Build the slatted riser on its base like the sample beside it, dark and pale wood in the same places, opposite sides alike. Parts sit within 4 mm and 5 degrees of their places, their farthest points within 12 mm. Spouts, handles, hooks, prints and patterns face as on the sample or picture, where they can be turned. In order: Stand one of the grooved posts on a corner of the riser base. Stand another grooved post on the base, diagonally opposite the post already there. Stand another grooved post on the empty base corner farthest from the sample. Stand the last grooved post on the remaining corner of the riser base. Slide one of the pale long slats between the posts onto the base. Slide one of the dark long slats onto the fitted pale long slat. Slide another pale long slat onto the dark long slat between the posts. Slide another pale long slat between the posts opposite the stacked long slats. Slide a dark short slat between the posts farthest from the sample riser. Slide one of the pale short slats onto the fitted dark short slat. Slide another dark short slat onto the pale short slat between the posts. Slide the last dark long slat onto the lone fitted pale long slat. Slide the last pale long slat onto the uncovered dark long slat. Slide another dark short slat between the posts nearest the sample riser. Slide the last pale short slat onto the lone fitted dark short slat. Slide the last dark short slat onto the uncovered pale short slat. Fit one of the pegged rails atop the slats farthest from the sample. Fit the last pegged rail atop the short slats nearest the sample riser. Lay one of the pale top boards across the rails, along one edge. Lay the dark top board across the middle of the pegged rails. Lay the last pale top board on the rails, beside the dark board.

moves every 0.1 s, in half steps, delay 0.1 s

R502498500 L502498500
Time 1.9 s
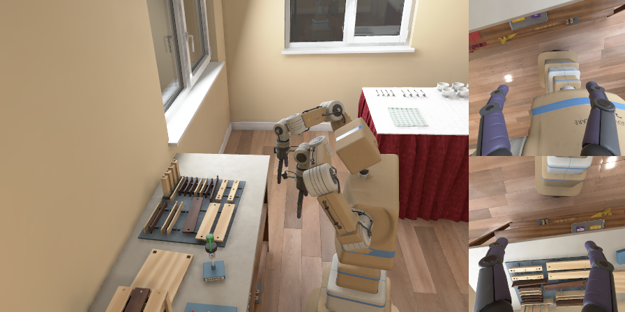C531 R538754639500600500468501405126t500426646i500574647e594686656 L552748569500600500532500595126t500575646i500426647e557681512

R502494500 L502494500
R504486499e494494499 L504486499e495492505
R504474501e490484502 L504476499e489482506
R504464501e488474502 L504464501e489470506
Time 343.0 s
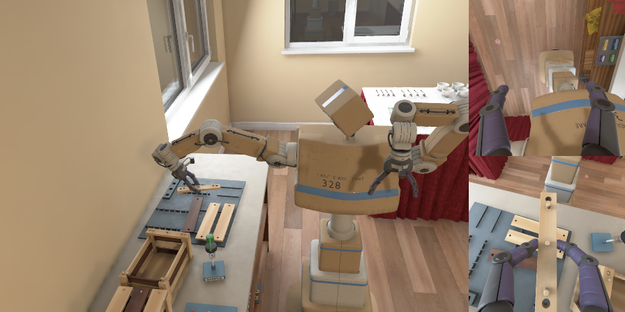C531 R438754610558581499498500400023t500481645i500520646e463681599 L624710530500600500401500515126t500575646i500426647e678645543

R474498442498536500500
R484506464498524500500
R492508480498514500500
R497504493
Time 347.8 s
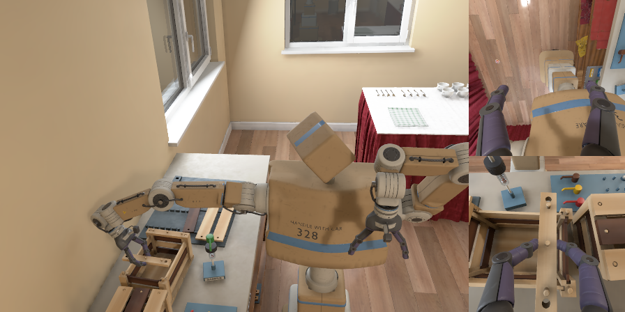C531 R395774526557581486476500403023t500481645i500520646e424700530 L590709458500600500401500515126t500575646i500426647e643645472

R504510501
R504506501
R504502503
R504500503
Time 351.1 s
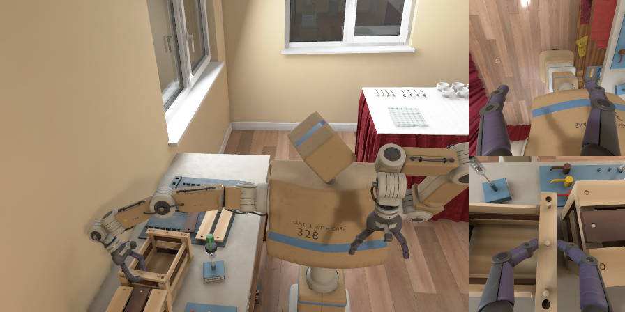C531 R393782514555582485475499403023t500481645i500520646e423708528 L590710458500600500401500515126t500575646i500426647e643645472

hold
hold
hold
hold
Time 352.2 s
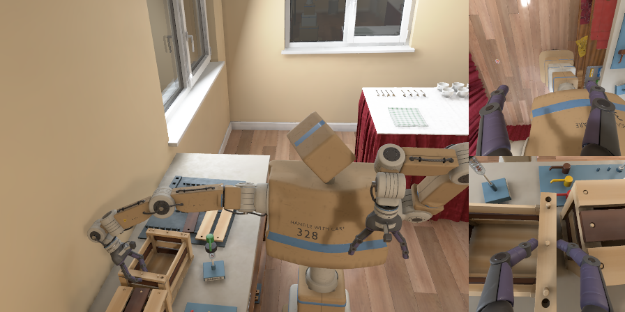C531 R393782514555582485475499403032t500476646i500524646e423707528 L590709458500600500401500515126t500575646i500426647e643645472

hold
hold
R506494501
R506492501
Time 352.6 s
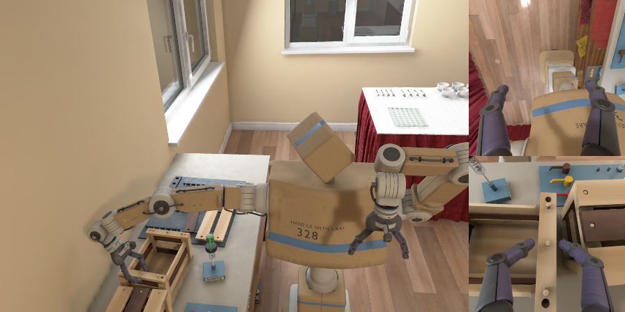C531 R393782513555582485475499403039t500472646i500527646e423707528 L590709458500600500401500515126t500575646i500426647e643645472

R506488501
R508484500
R512474492
R514468482e503466493
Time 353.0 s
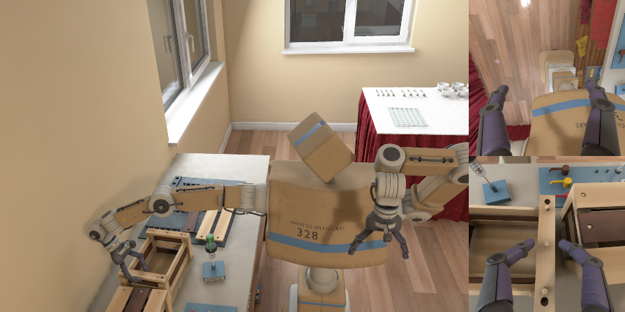C531 R393779512555582485475499403039t500472646i500528646e423704527 L590709458500600500401500515126t500575646i500426647e643645472

R517474473e501468494
R520488469e502480488
R517498477e500492492
R510500490e501500496
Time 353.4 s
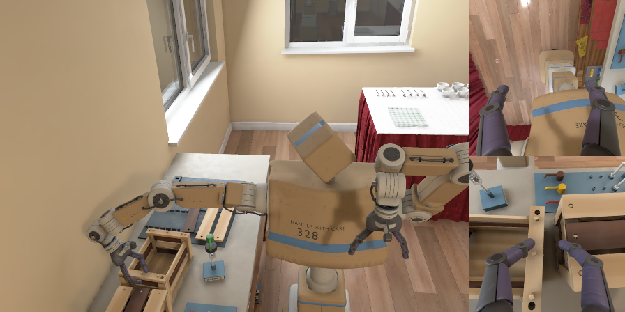C531 R396777506555582485475499403039t500472646i500528646e424698525 L590709458500600500401500515126t500575646i500426647e643645472

R507498497
hold
hold
hold
R504498503
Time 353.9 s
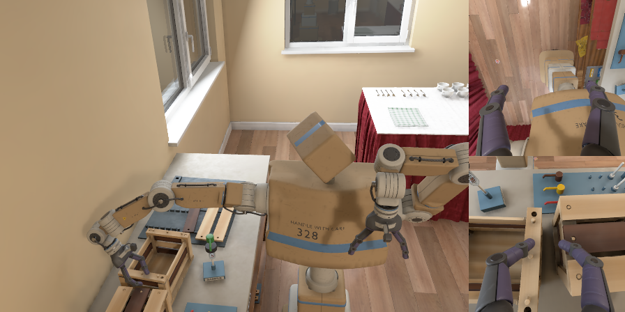C531 R396777506555582485475499403039t500472646i500528646e424698525 L590709458500600500401500515126t500575646i500426647e643645472

R501502504
R501506504
R503508505
R506508503
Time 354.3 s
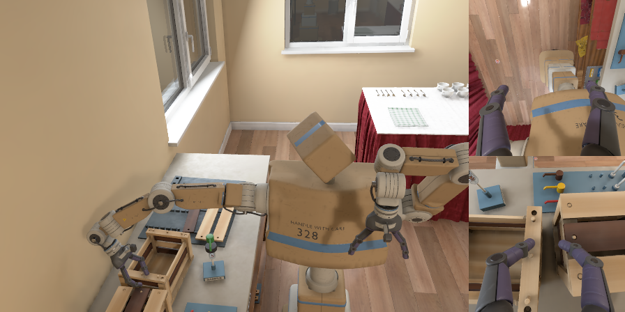C531 R396779506555582485475499403039t500472646i500528646e424700525 L590709458500600500401500515126t500575646i500426647e643645472

R506506503
R504508503
R504512503
R504512501t500499501
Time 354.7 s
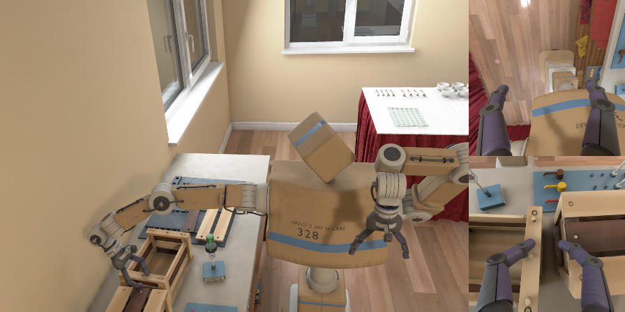C531 R396779506556582486475500403037t500473645i500527646e424702525 L590709458500600500401500515126t500575646i500426647e643645472

R504496501i500501501
Rt500498502
hold
R504498503
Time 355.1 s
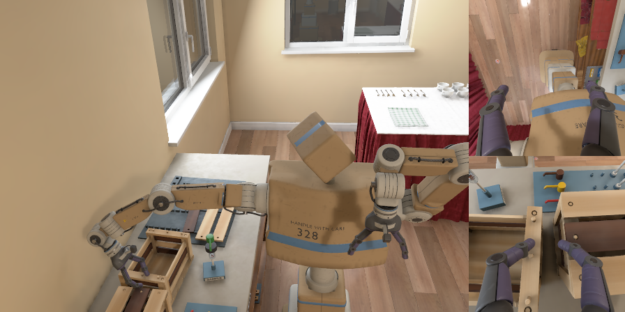C531 R396779506556582485475500403038t500472646i500527647e424701525 L589710458500600500401500515126t500575646i500426647e643645472

hold
hold
R506478503t500487500i500514500
R508458512498496502500t500483500i500518499
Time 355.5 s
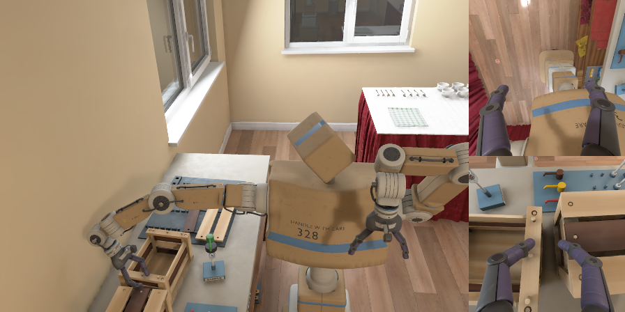C531 R396778506555582485475499403044t500469647i500529647e424700525 L590709458500600500401500515126t500575646i500426647e643645472

R521450539497486506500t500488499i500513499
R535458572498474512500t500497500i500505500
R546472601499464514500t500501500i500499500
R553482618499456514500
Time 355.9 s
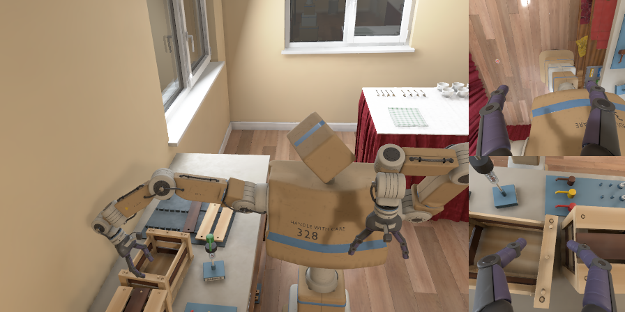C531 R401771519551585492492496400067t500458646i500542647e428683530 L590709458500600500401500515126t500575646i500426647e643645472

R555492625502452513500t500501500i500499500
R554500622502452511500
R553504624502450509500
R554508622505452507500e518468489
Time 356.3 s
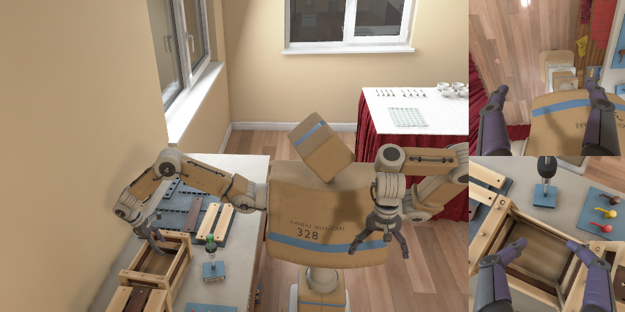C531 R411771542545589506522495402066t500459646i500541647e433672534 L590709458500600500401500515126t500575646i500426647e643645472

R554512622505452505500
R552514620506452503500
R552518620508450502500
R552520620508452500500
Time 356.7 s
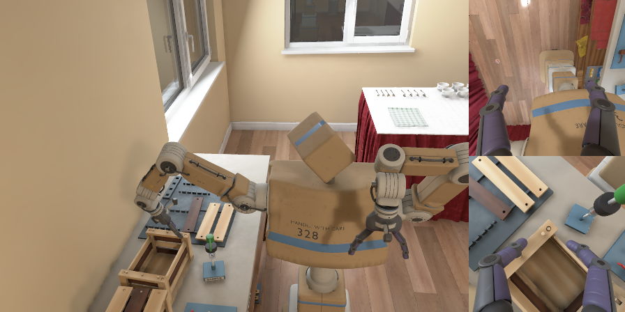C531 R422774568537590523554499416065t500459646i500541647e436667534 L590709458500600500401500515126t500575646i500426647e643645472

R553524618509452498500
R553528618509454496500
R551532618511454494500
R549538615512456492500
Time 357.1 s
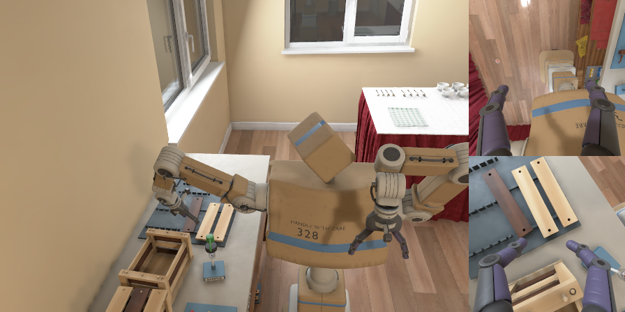C531 R434781597527587540582501442065t500459646i500541647e432674536 L590709458500600500401500515126t500575646i500426647e643645472

R551546616512456490500
R550552611512458490500
R543558596512464490500
R534562578510470492500
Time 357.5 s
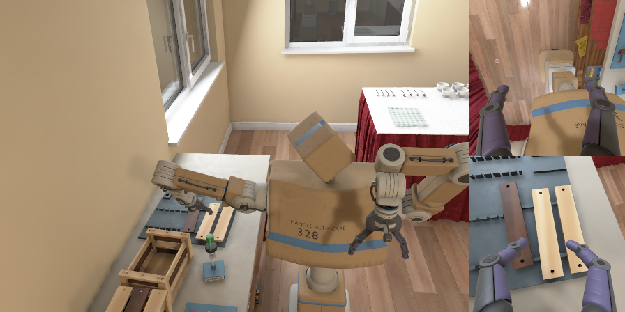C531 R443792620520582554595498468065t500459646i500541647e426693543 L590709459500600500401500515126t500575646i500426647e643645472

R523560551507480495500
R513552527504490499500
R504536509502496500500
R502524502
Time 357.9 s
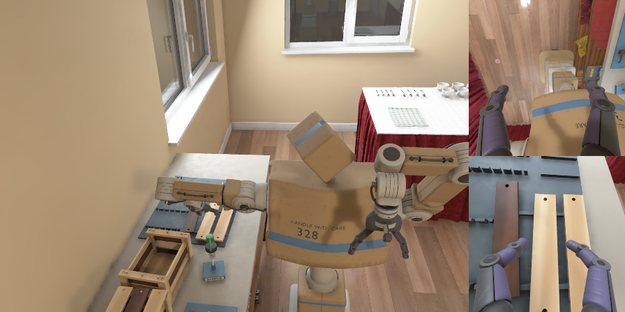C531 R446803627517579559597496478065t500459646i500541647e425708546 L590709459500600500401500515126t500575646i500426647e643645472

R502514500
R502506500
hold
hold
